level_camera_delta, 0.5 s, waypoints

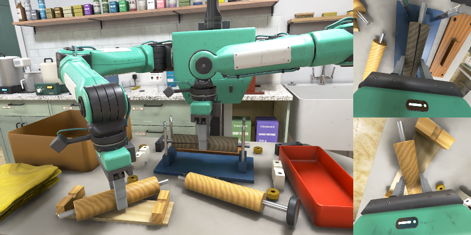R -140 304 446, 1 100 1, -48 -1 88, 40. L 63 255 609, 0 100 0, 28 0 96, 40. Base. Camera 334, -1 29 96, 100 5 0

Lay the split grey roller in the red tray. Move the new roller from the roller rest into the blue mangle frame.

R505473504500501500488 L502411499501499501489 B500500500
